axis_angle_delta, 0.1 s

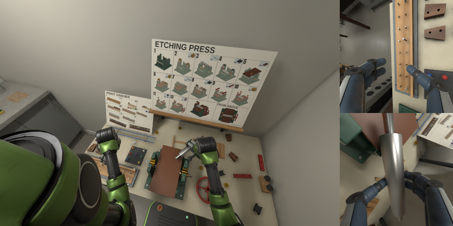R 477 -17 1020, 47 46 -75, 41 64 65, 31, tips 0 -26 144, 12 22 146, -12 23 146. L 279 448 1017, -47 28 -84, 85 -11 -51, 43, tips 0 31 145, 12 -30 146, -12 -30 146. Base. Camera 109 21 1775, 62 17 -77, 26 -97 0

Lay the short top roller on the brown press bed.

right position: -1.7 2.9 2.7; rotation: -0.51 -0.31 0.80 23.6; gripper: 1.6; thumb: 0.0 3.3 -1.5; index: 0.0 -2.5 -1.1; middle: 0.0 -2.4 -1.0
left position: -0.1 0.0 0.0; gripper: 4.4; thumb: 0.0 0.0 0.0; index: 0.0 0.0 0.0; middle: 0.0 0.0 0.0
base: 0.0 0.0 0.0
